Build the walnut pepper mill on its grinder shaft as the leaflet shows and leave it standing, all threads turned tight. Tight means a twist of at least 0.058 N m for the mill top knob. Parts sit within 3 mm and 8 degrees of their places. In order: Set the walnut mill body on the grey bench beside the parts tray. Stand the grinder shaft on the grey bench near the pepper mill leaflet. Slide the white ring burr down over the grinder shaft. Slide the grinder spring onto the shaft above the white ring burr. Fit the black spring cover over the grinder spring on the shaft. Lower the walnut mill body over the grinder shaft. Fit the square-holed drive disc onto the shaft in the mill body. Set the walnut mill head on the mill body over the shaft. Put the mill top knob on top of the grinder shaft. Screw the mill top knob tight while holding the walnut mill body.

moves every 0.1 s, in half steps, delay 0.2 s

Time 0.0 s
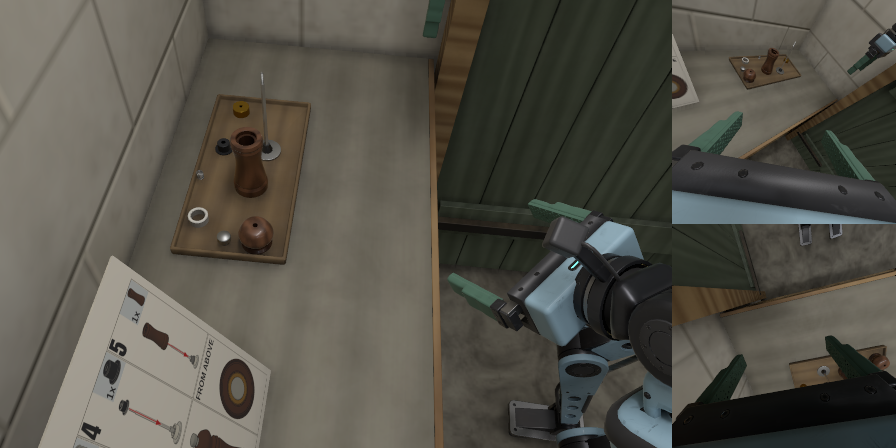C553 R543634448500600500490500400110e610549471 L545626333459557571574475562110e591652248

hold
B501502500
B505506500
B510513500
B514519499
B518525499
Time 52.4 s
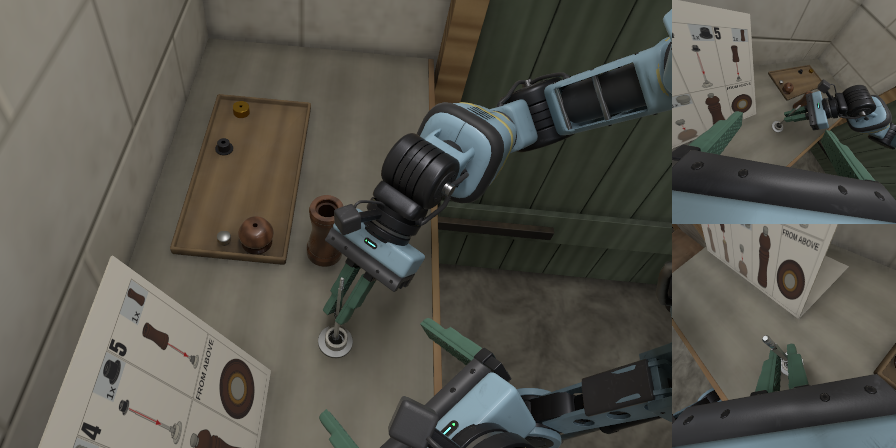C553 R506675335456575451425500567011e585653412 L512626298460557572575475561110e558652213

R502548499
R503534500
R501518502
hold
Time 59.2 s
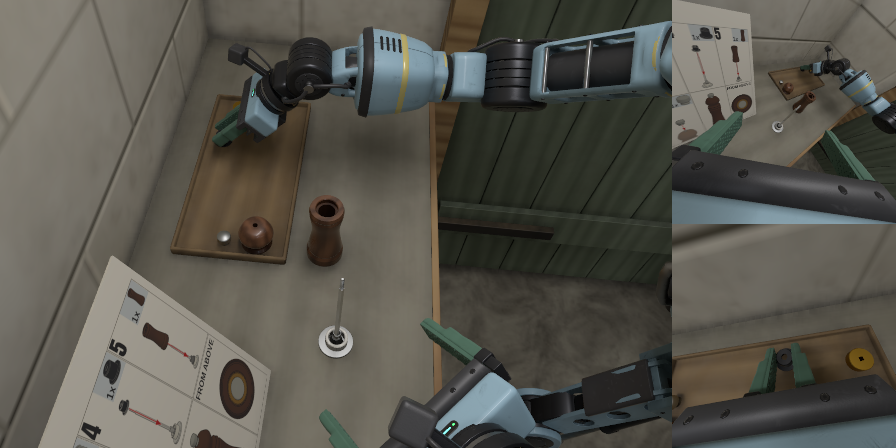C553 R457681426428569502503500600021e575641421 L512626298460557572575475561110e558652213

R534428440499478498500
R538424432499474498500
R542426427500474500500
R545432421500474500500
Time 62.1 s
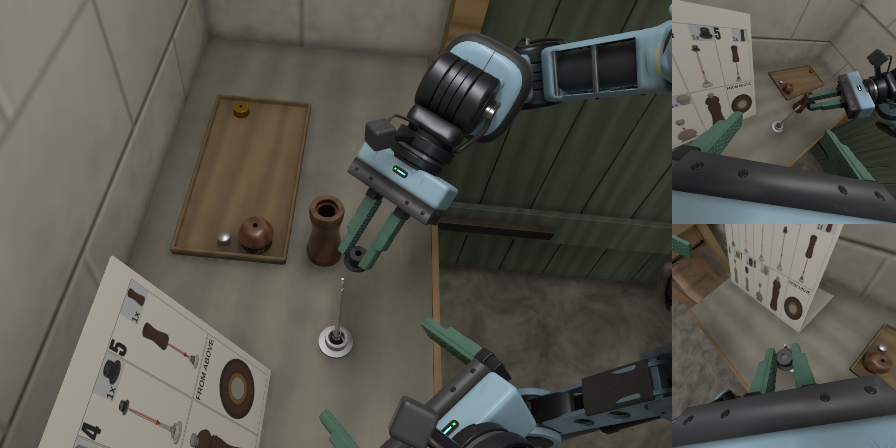C553 R509644339452570447426500567021e578643421 L512626298460557572575475561110e558652213

R486502486
R492504493
R498508497
R499510498
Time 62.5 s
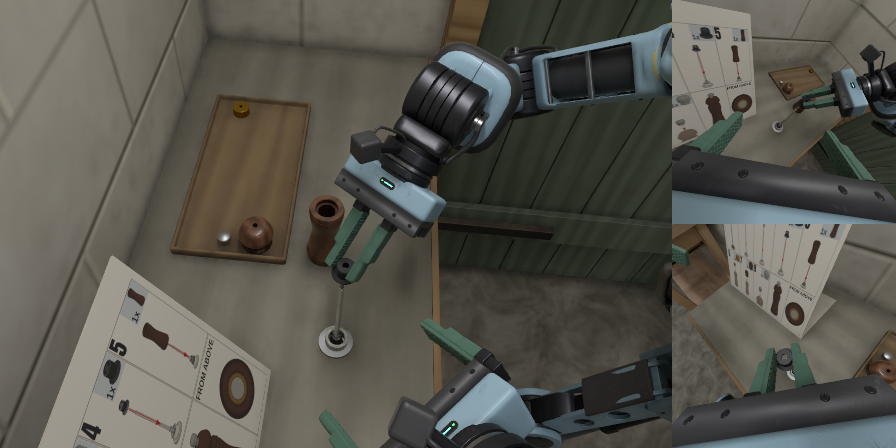C553 R506645336452570447426500567021e575644418 L512626298460557572575475561110e558652213

R500514500
R500520500
R500530500
R501542502
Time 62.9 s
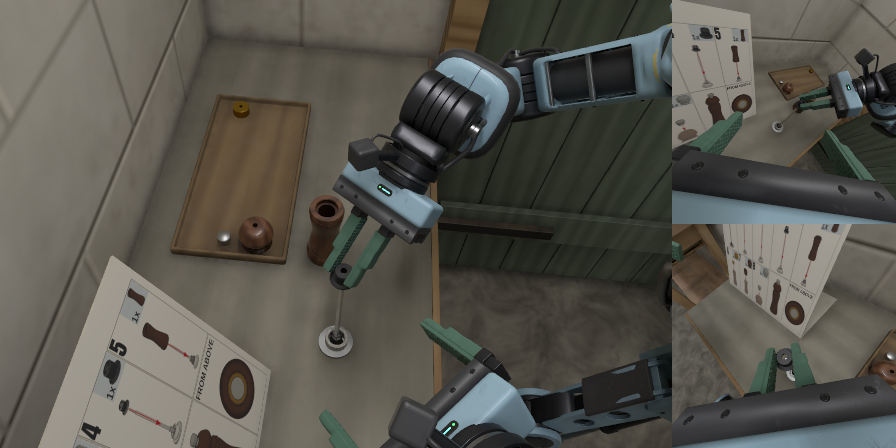C553 R506648335452570447426500567021e576645418 L512626298460557572575475561110e558652213

R501556502
R500564500
R500566500
R500568500
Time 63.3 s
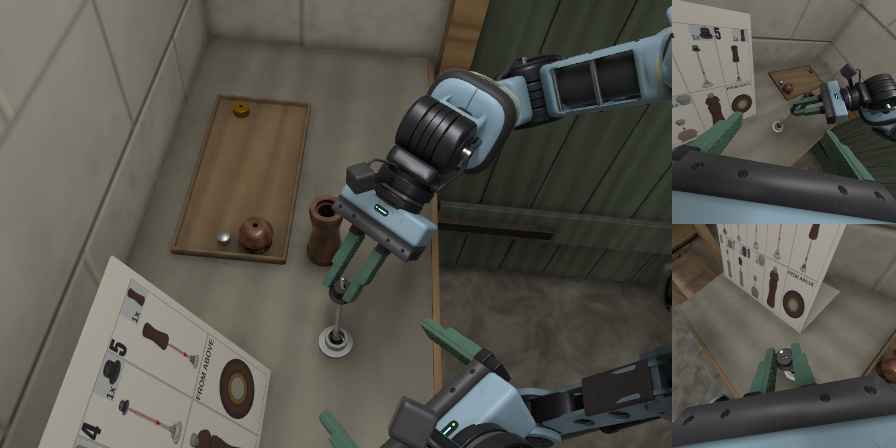C553 R506660335452570447426500567021e582648418 L512626298460557572575475561110e558652213

R500568500
R502568499
R501566502
R501562502
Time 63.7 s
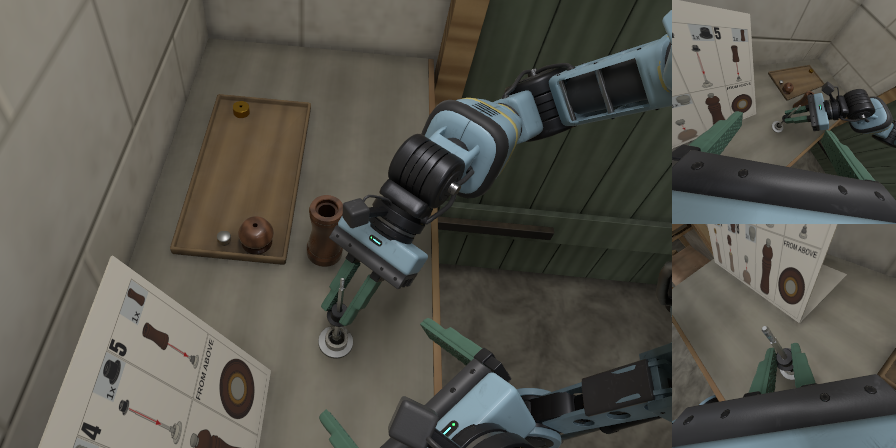C553 R506674335452570447426500567021e587652416 L512626298460557572575475561110e558652213

R500548500
R500534500
R500518500
hold
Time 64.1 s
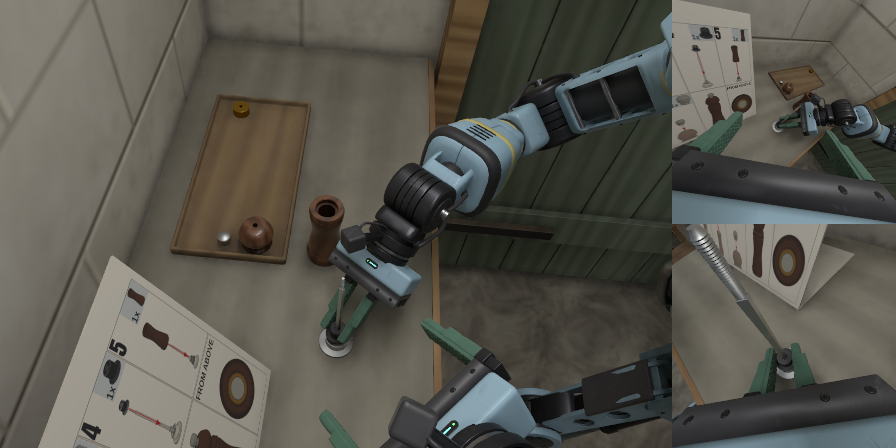C553 R506685335452570447426500567021e591654415 L512626298460557572575475561110e558652213

R500500500
hold
R500500500500500500514
hold
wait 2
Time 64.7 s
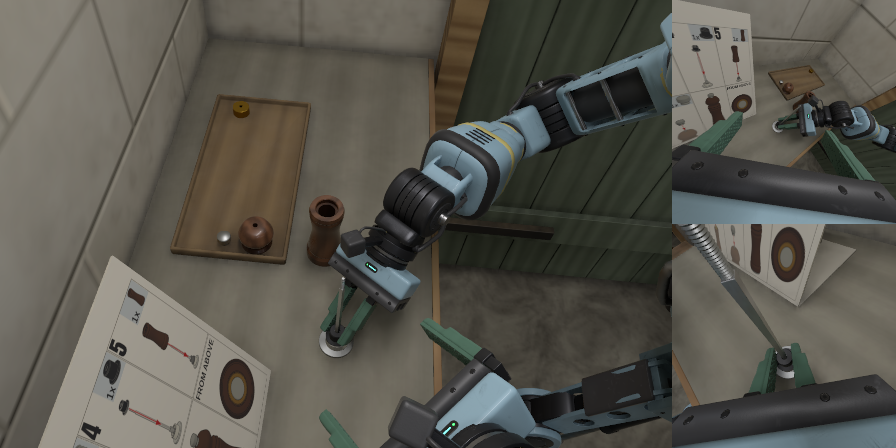C553 R506686335452570447426500567032e591654415 L512626298460557572575475561110e558652213

R502498503
R514486514
R525472529
R540458545502500499500
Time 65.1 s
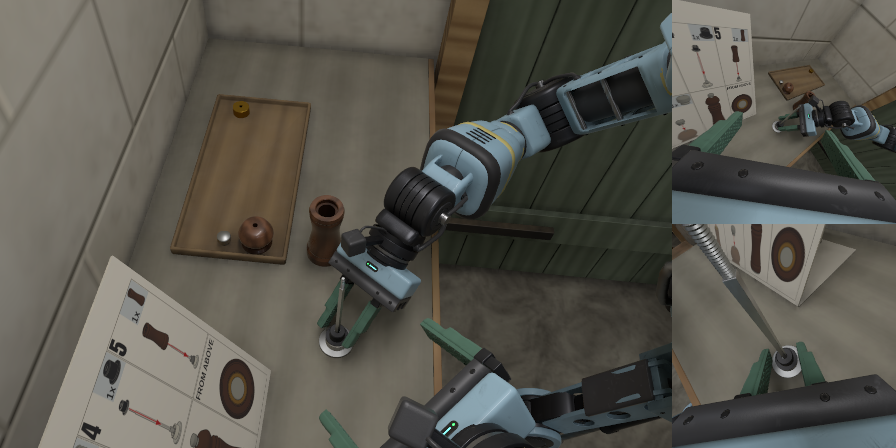C553 R507685337452570447426500567035e592653416 L512626298460557572575475561110e558652213

R550448555
R555442561502498499500
R555440564503498498535
R547440570
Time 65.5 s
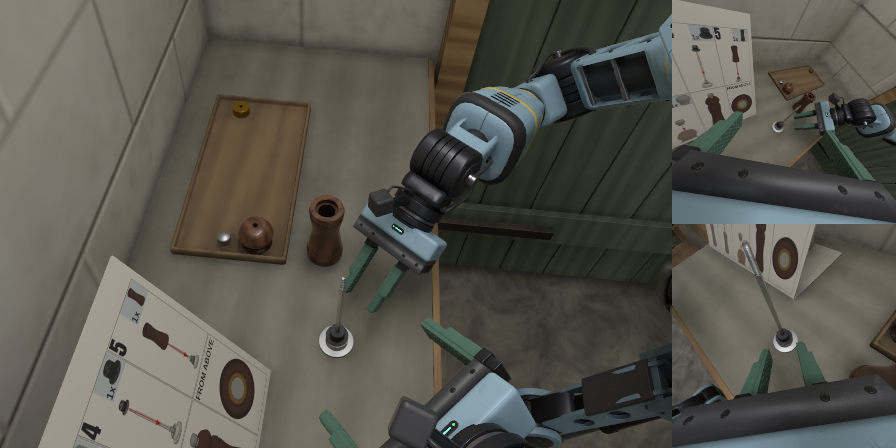C553 R517674348452571447426500567035e600645429 L512626298460557572575475561110e558652213

R533444578500500497500
R505454585502500496500
R479464587
R455480586503500498500
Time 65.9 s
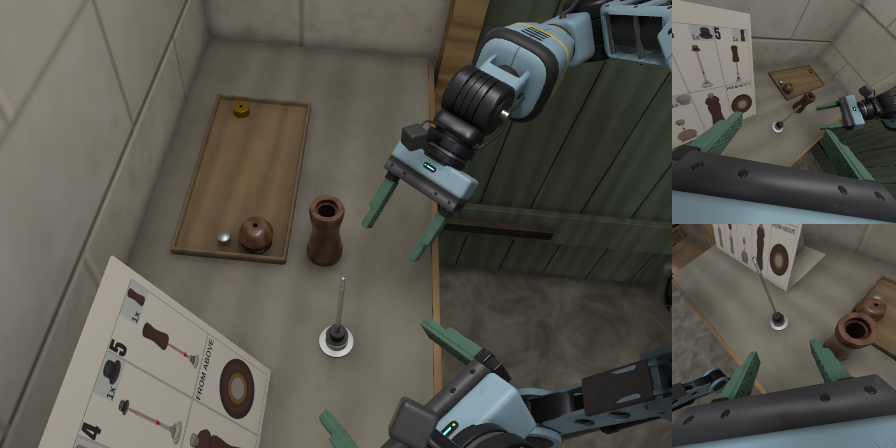C553 R524662365454573449426500567070e608626443 L512626298460557572575475561110e558652213

R444494577
R446512555502500499500
R458526533
R471532512
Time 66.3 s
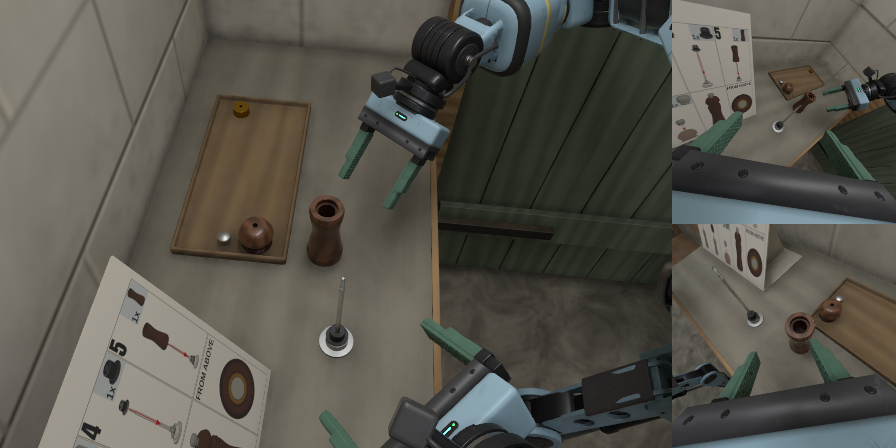C553 R513661381455574450426500567070e606621446 L512626298460557572575475561110e558652213

R484530500
R493518495
R499506498
hold
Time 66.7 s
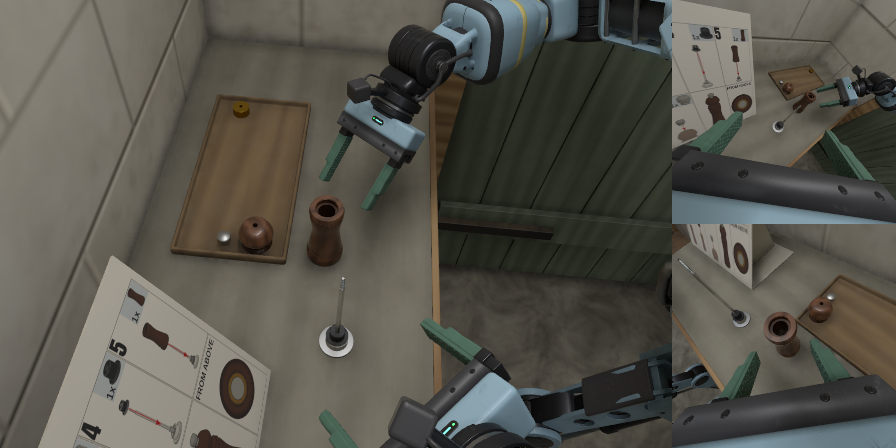C553 R509666382455574450425500567070e603625443 L512626298460557572575475561110e558652213

hold
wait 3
R489518486
R477534474
R475536471
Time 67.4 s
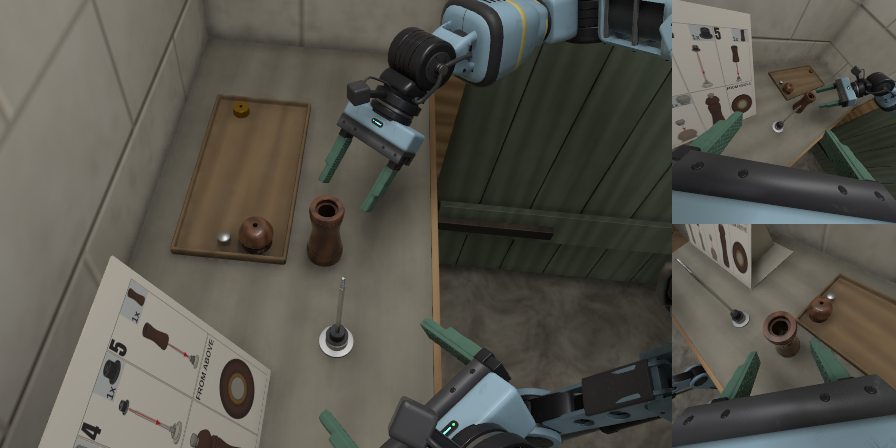C553 R508668381455574450426500567070e602627442 L512626298460557572575475561110e558652213

R477532474
R479528476
R481528479
R482524481
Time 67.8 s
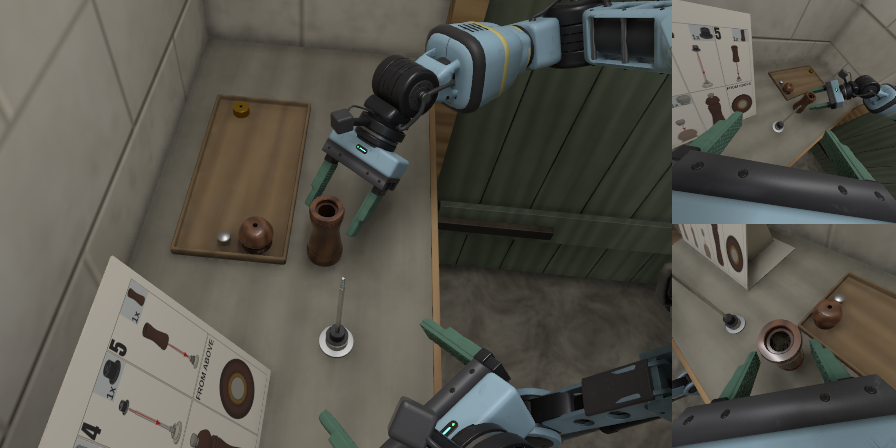C553 R503675375455574450425500567070e597635437 L512626298460557572575475561110e558652213

R485520484
R491512492
R498504497
hold
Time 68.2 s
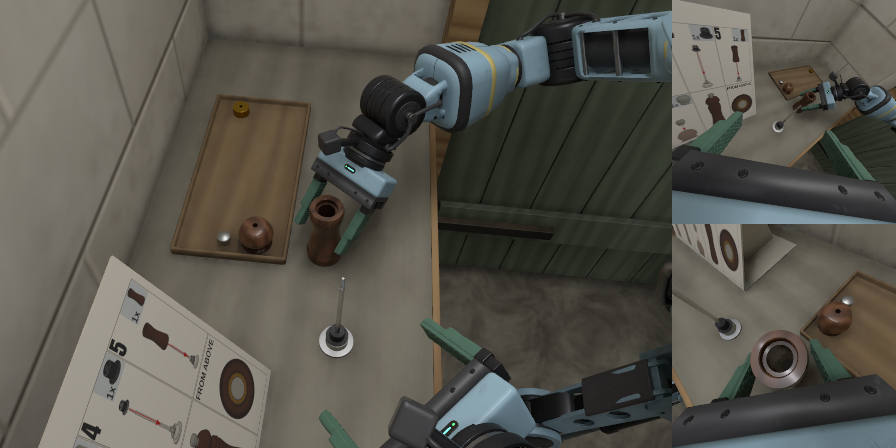C553 R500680372455574450426500567070e594638433 L512626298460557572575475561110e558652213

hold
R500500500500500500460
hold
hold
hold
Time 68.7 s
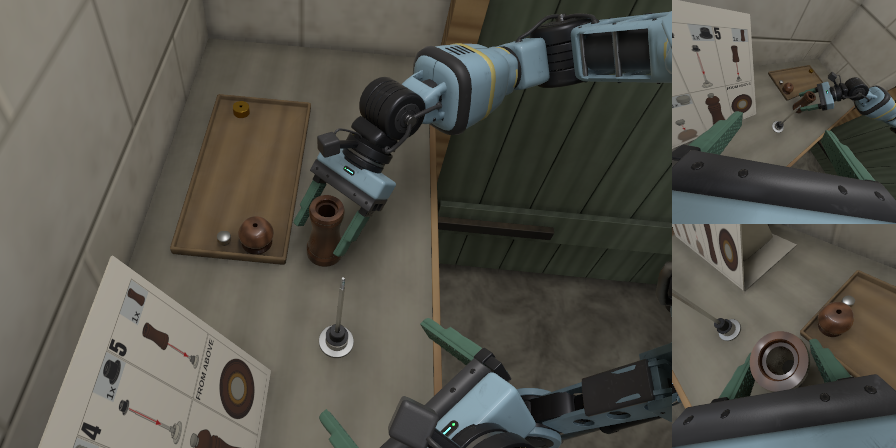C553 R500680371455574450426500567056e594638433 L512626298460557572575475561110e558652213

R500496500
R500478500
R502456499
R507432492
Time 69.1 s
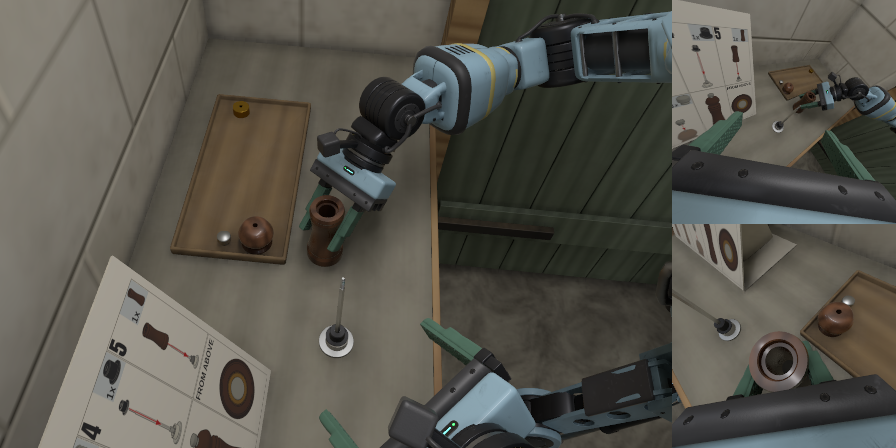C553 R500679371455574450426500567046e594638433 L512626298460557572575475561110e558652213

R511414489
R516406485
R520406480
R525408473
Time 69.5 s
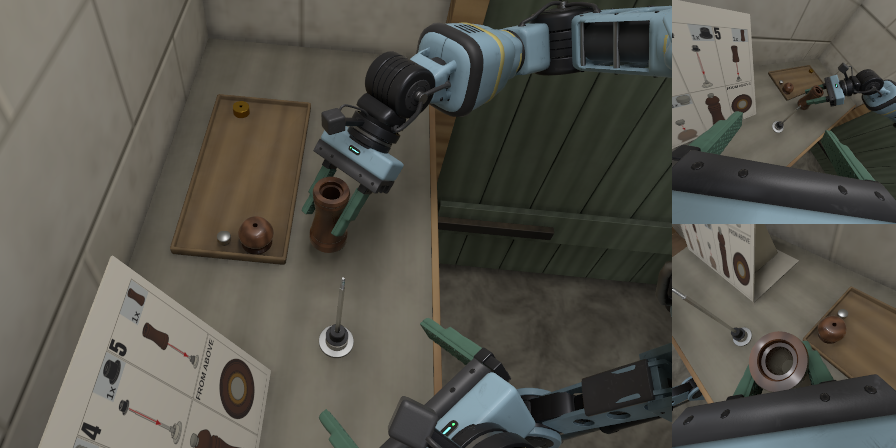C553 R502663370455574450426500567046e592632437 L512626298460557572575475561110e558652213

R528410468
R535416460
R543428454
R547450450
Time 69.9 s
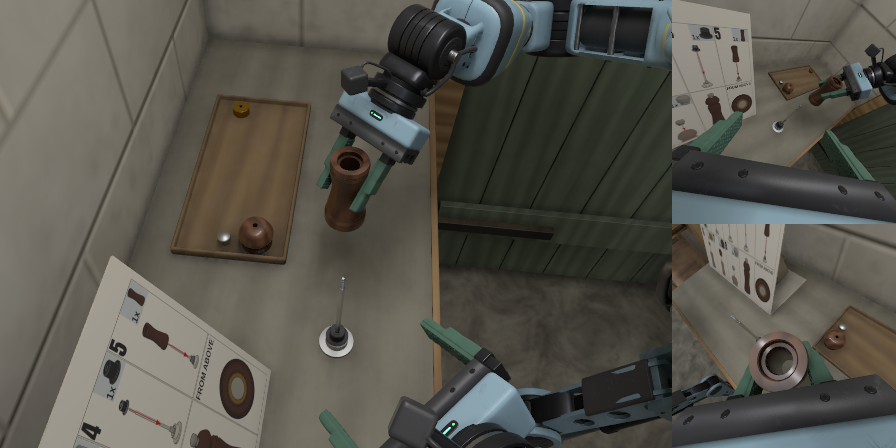C553 R508643364455574450426499567046e587628438 L512626298460557572575475561110e558652213

R546472451
R536488462
R523496474e489500496
R510500487e493498498
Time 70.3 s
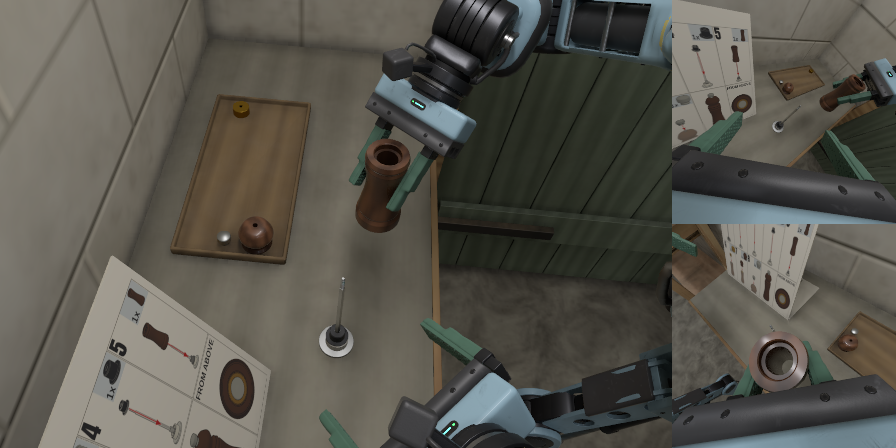C553 R518634353455574450426500567046e583628436 L512626298460557572575475561110e558652213

R503500495
R502500499
hold
hold
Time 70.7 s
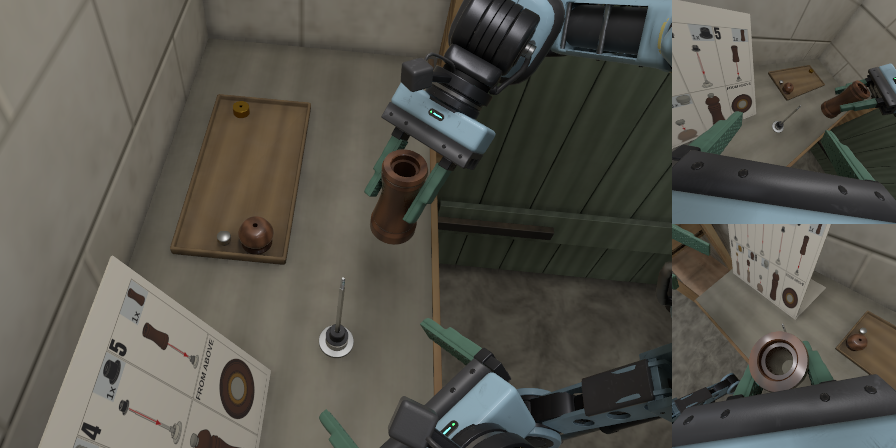C553 R520634351455574450426500567046e582628436 L512626298460557572575475561110e558652213

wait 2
R484498482
R465496462
R448494444
R442494436
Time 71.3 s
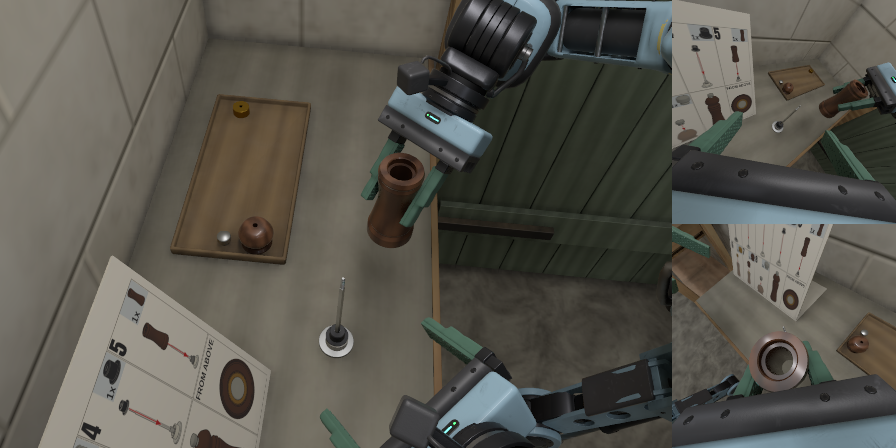C553 R517633347455574450425500567046e577630432 L512626298460557572575475561110e558652213

R449498441
R459506454500500500500
R476526473
R491550489
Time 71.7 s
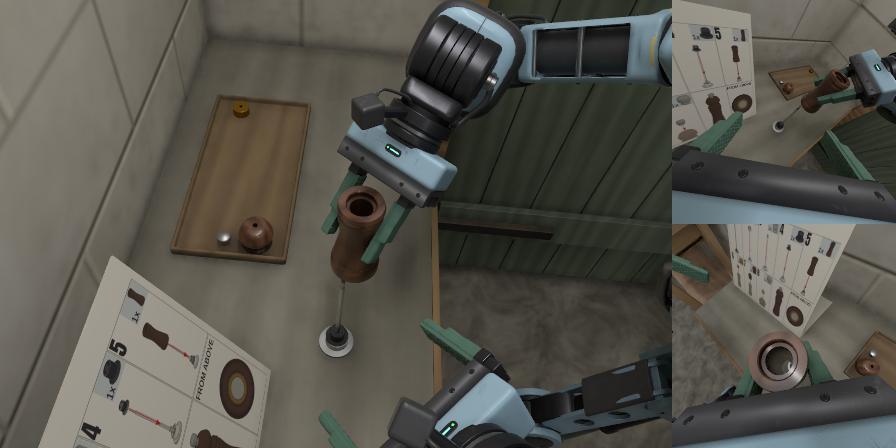C553 R505633334456574450425500567046e563632419 L512626298460557572575475561110e558652213

R500572500
R501584502
R501588502
R501588502
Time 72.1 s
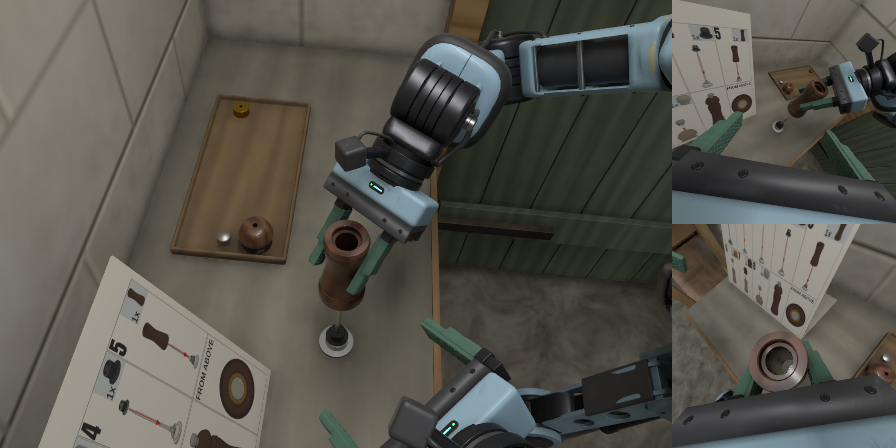C553 R504648333455574450425500567046e569639418 L512626298460557572575475561110e558652213

R501586502
R501578502
R501560502
R500540500
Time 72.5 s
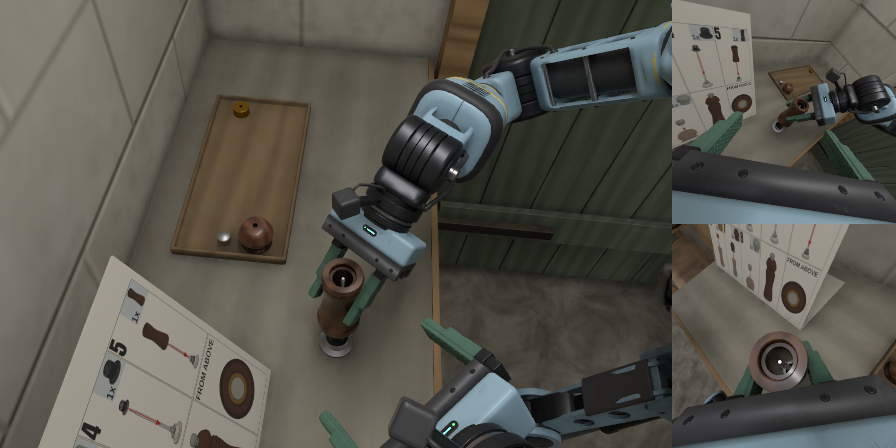C553 R504666333455574450425500567046e577645418 L512626298460557572575475561110e558652213

R502520499
hold
R500500500
hold
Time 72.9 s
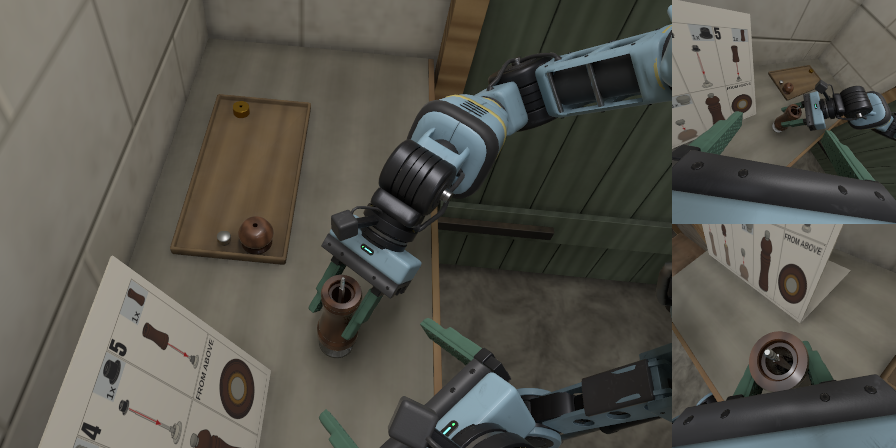C553 R504672333455574450425500567046e579646418 L512626298460557572575475561110e558652213

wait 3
R500506500
R501516502
R501522502
R501524502
R500522500
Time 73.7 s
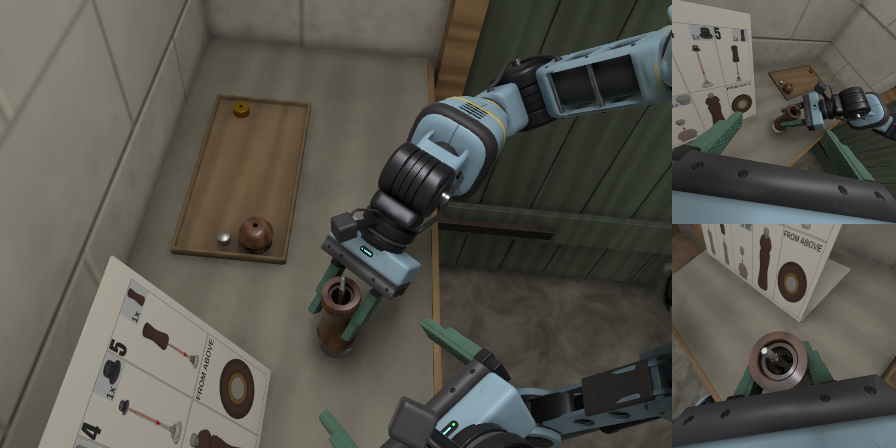C553 R504674333455574450425500567046e580647418 L512626298460557572575475561110e558652213

R500518500
R500510500
hold
hold
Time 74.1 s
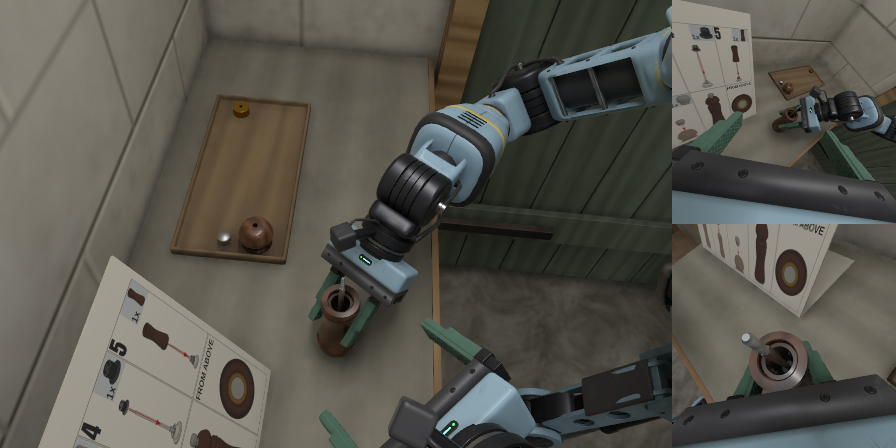C553 R504678333455574450425500567046e581648417 L512626298460557572575475561110e558652213

R500502500502500499524
hold
hold
hold
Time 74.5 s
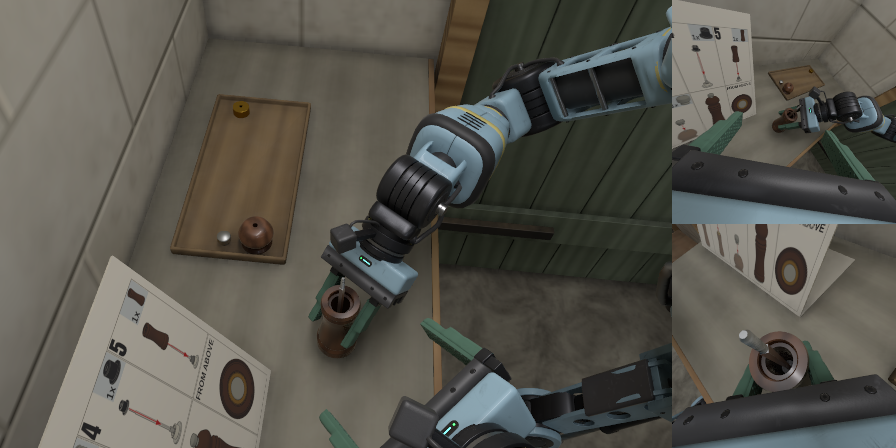C553 R504679333456575450425500567062e581648417 L512626298460557572575475561110e558652213

hold
R500500500
R507496509500502500500
R521490524500506500500
R537484544500508500500
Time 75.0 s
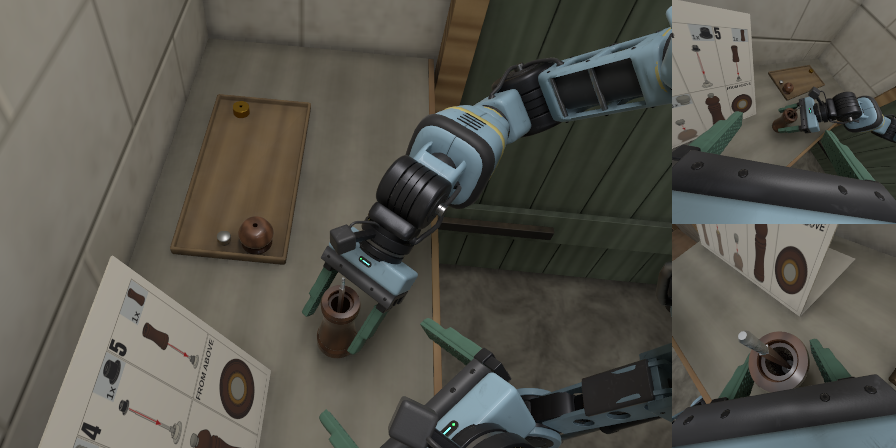C553 R505678334455575451426500567070e581648418 L512626298460557572575475561110e558652213

R549478563500510500500
R548476574500512500500
R535478580500512497500e552448563
R515484577500512497473e540448555
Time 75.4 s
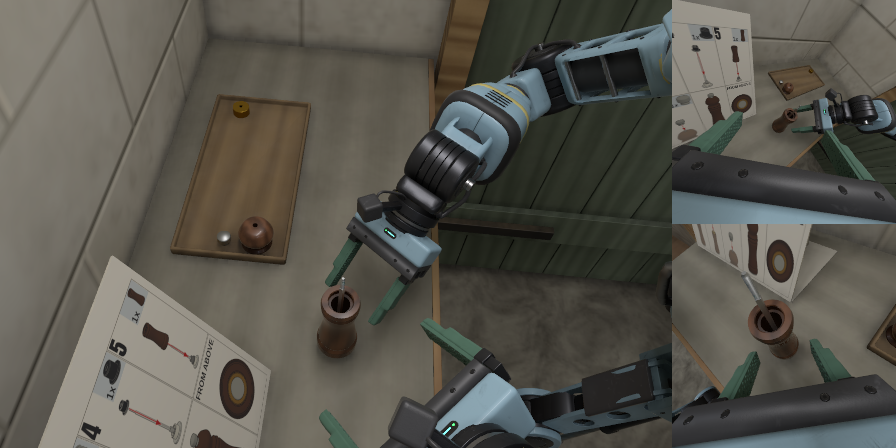C553 R514674347451574454431500573070e592643429 L512626298460557572575475561110e558652213

R499490570500516500500e530460538
R483496569502518499500
R466496580502520499500
R454498590500522497500
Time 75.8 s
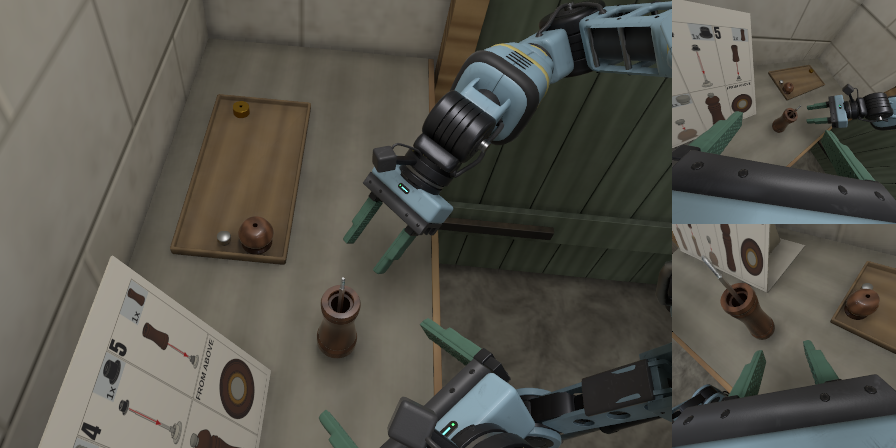C553 R515671363447575460440500580043e599633438 L512626298460557572575475561110e558652213

R450500595500522497500
R448500596500522500500
R450500595500520500500
R450500595502520499500
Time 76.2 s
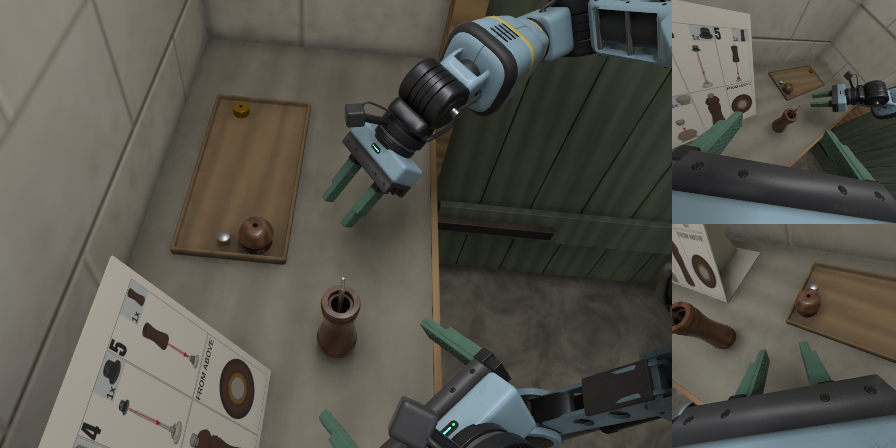C553 R504671383443576469454501589043e600628441 L512626298460557572575475561110e558652213

R450500595502520499500
R450500595502522499500
R450500595502522499500
R452500594502520499500
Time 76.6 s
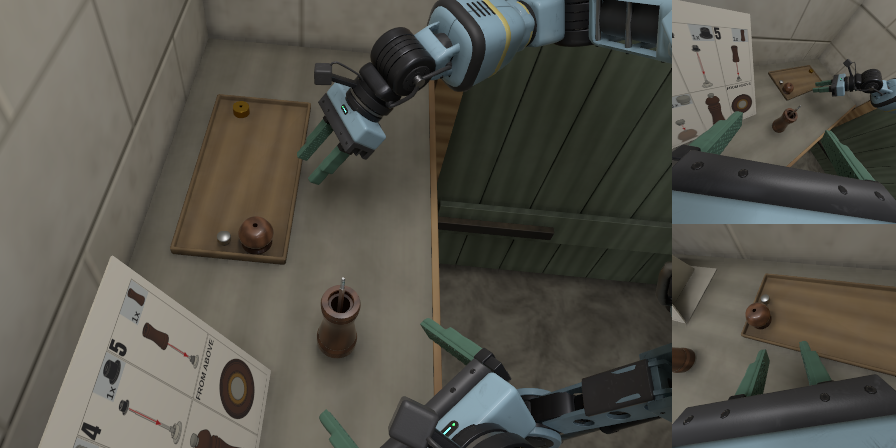C553 R493671404440577479468501595043e598626442 L512626298460557572575475561110e558652213

R451498597502520499500
R451500597502522499500
R452500594502522499500
R455502589502522499500
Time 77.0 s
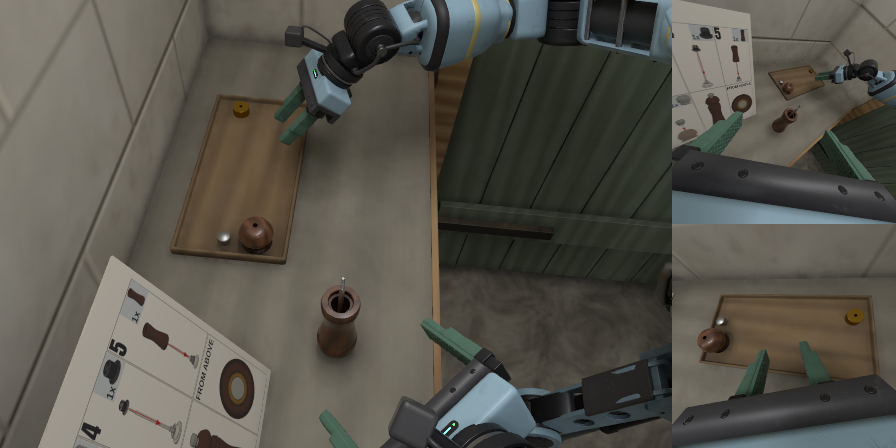C553 R482671425438578489483501599043e592626441 L512626298460557572575475561110e558652213

R457502582502522499500
R465504568502520499500
R471506551502516499500
R474516541502510499500
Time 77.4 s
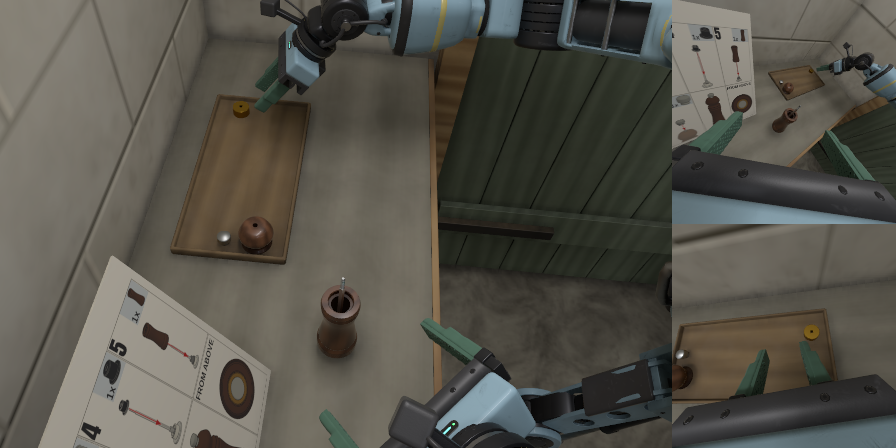C553 R472672443438579499499501600043e583626437 L512626298460557572575475561110e558652213

R468528540502506499500
R469534532
R477532516501502502500
R488522504
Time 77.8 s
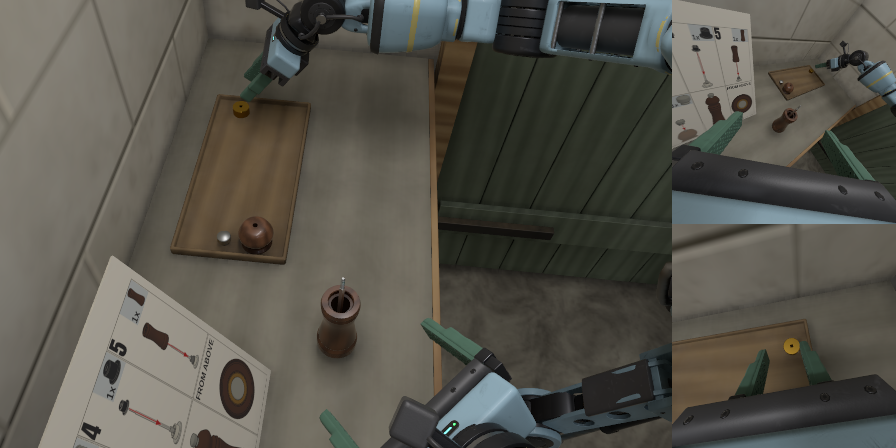C553 R466677451439579502504500600043e574627432 L512626298460557572575475561110e558652213

R497510500
R500502500
R500502500
hold
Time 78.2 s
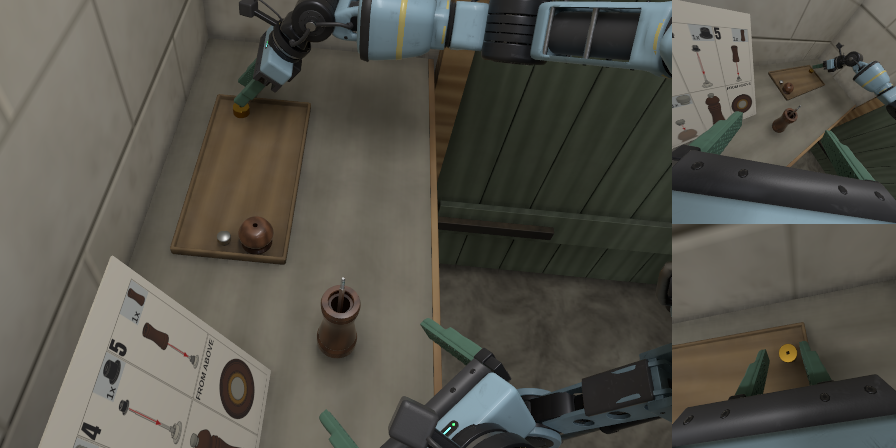C553 R464680452438579503505500600043e572628430 L512626298460557572575475561110e558652213

hold
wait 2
R496512501499498506494
R494524502500496510500
R494532502501496514500
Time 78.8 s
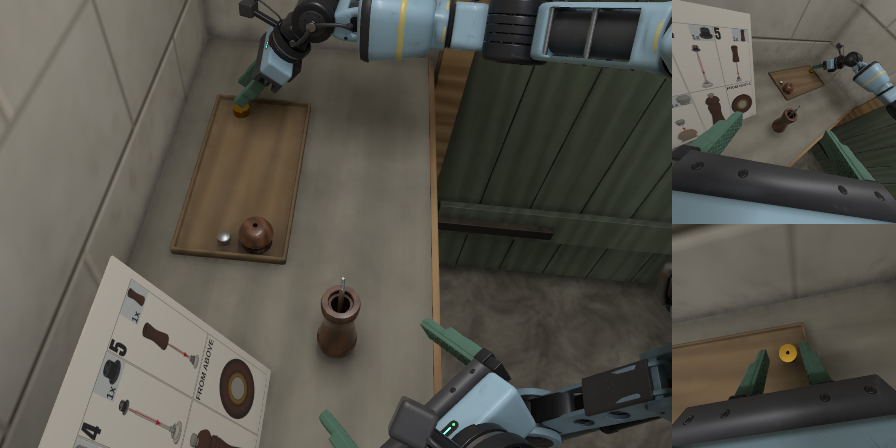C553 R464680452438578503505500600043e572628430 L512626298460557572575475561110e558652213

R490528503501496514500
R491524502500496513500
R492516499500496510500
hold
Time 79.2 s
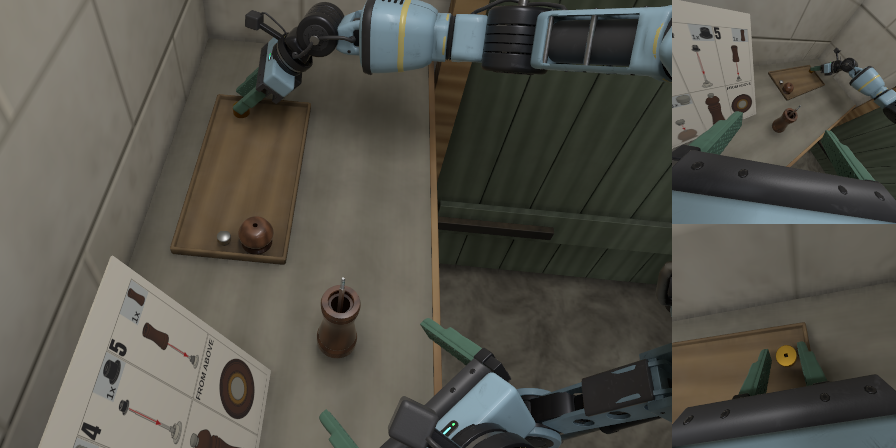C553 R462687452431572501501500600037e572632427 L512626298460557572575475561110e558652213

hold
R500500500
hold
R499500498500500500486
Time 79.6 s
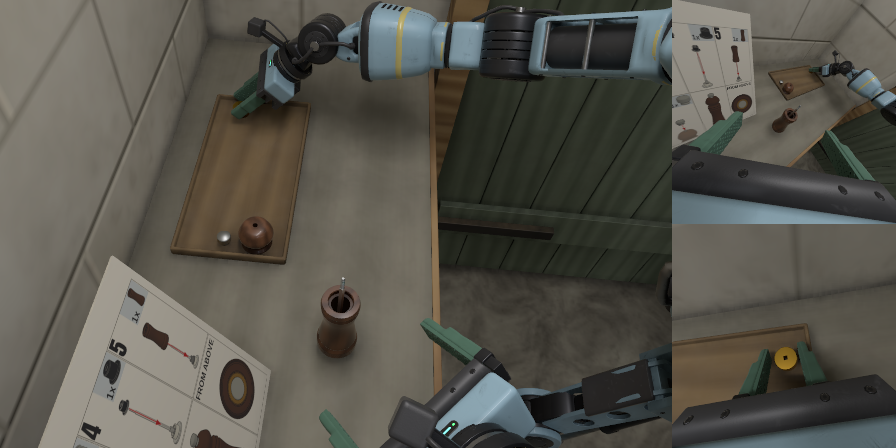C553 R462688452428570500500500600037e572633426 L512626298460557572575475561110e558652213

hold
hold
R500500500
R500496500
R500476497500500500493
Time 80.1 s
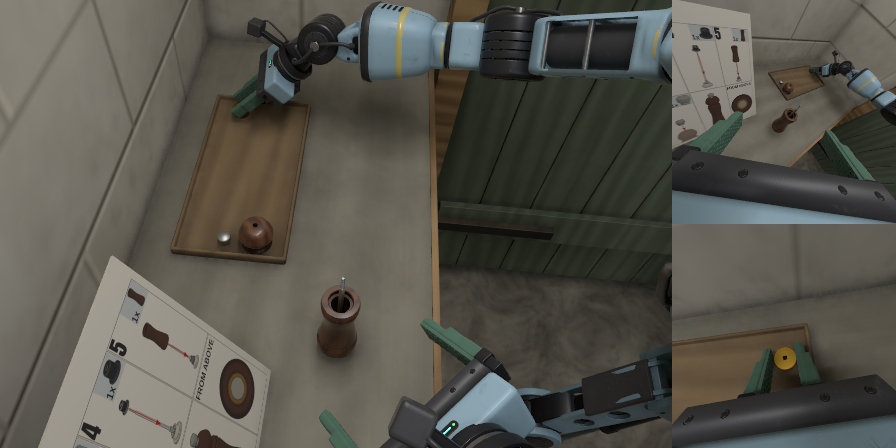C553 R462688452428570500500500600030e572633426 L512626298460557572575475561110e558652213

R502456493500498500504
R510448480500494500500
R517450464500490500500
R522442447500486500500
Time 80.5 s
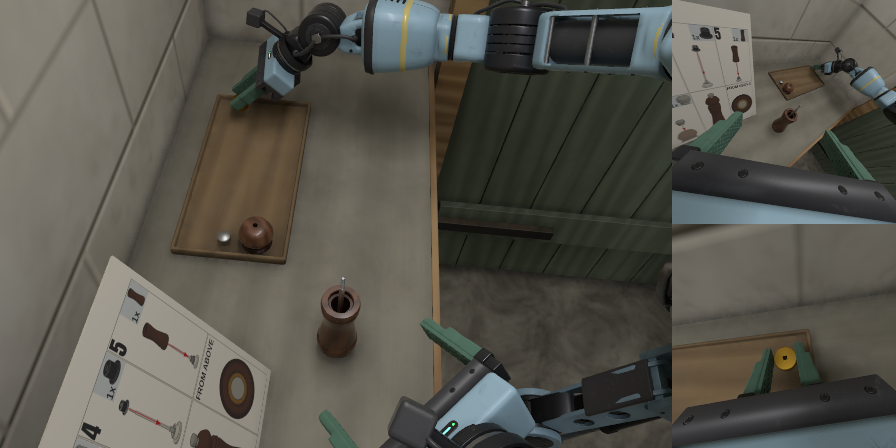C553 R462680450428570499498500600030e575631430 L512626298460557572575475561110e558652213

R528432432498482501500
R532428424498480501500
R534428420499480498500
R534430417499480498500
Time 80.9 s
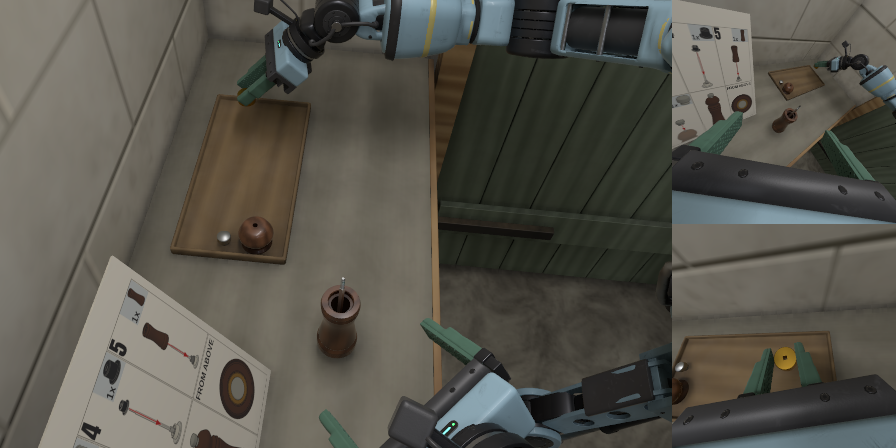C553 R468667436428569490486500599030e585627437 L512626298460557572575475561110e558652213

R536436413500480500500
R540444408500480500500
R540450405497480500500
R540456402497478500500
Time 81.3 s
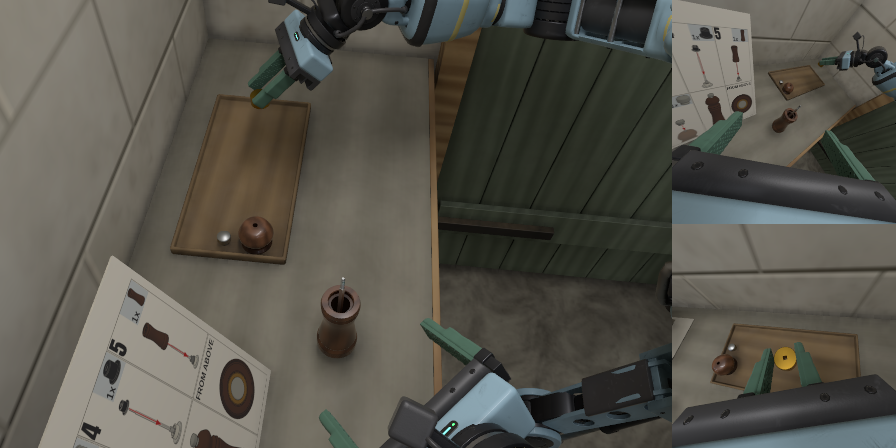C553 R477653417431570481472499596030e590623442 L512626298460557572575475561110e558652213

R543464400500478500500
R545474399500478500500
R545482396500478500500
R546490393499480498500
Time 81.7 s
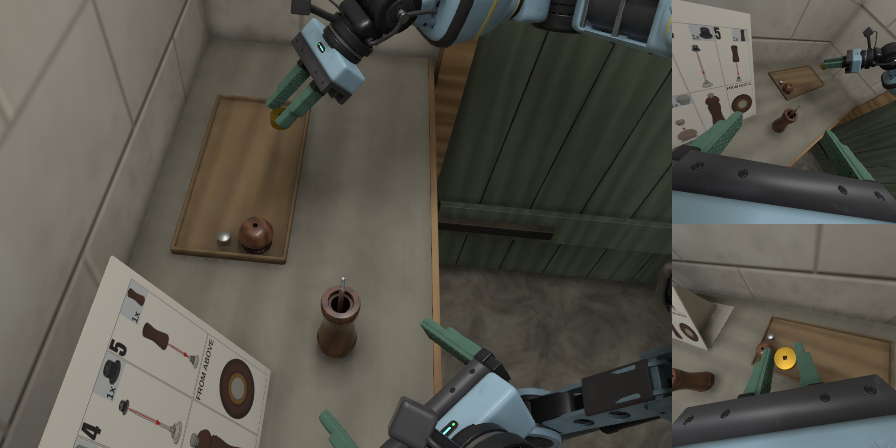C553 R487645396435569470458499591030e592622443 L512626298460557572575475561110e558652213

R544496394497482500500
R545498396498480501500
R547500397500480500500e477520480
R547500395500482500500e470524475
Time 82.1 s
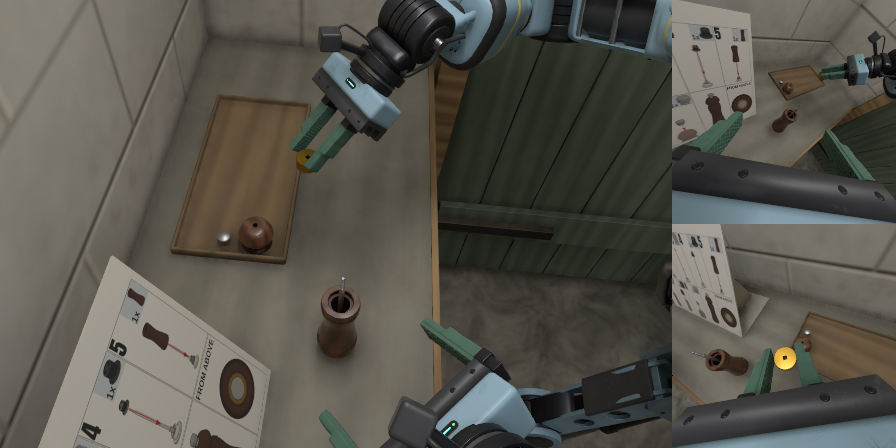C553 R497644373440569460445500583030e589626440 L512626298460557572575475561110e558652213

R545500396500482500500
R544500404499482498500
R539500416499484498500
R527500438500490500500
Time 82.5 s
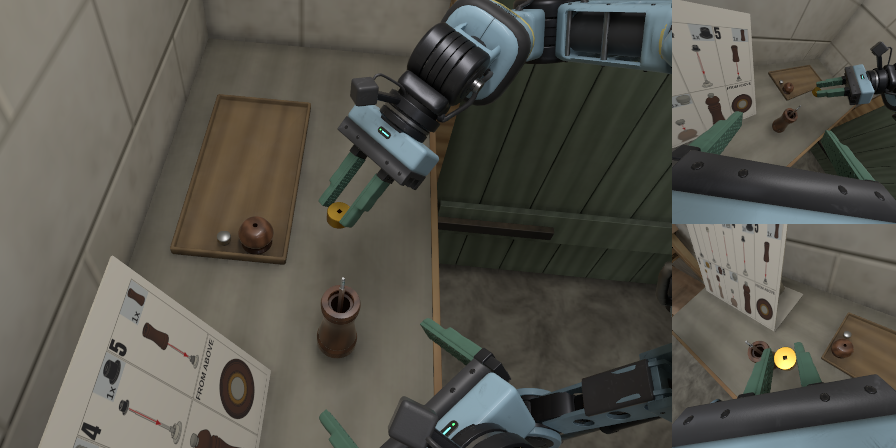C553 R507644351446569453434500575030e582632433 L512626298460557572575475561110e558652213

R516500459500494500500
R510500480500496500500
hold
R502500499
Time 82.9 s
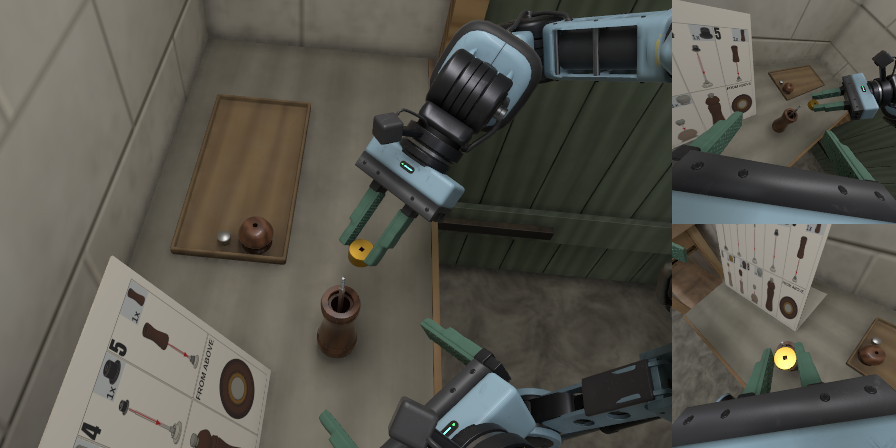C553 R511644341449569450430500571030e578635428 L512626298460557572575475561110e558652213

hold
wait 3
R499500498
R493500495500498500500
R491500492
